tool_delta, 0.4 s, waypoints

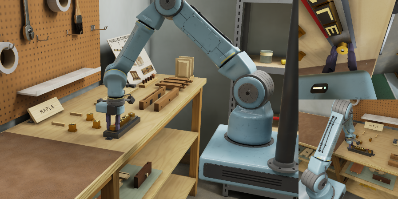R -119 510 1376, 0 100 -1, 92 0 -38, 26. Base. Camera 551, 0 28 96, 100 -1 0

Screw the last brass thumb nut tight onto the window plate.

R489495501500500607488 B500500500
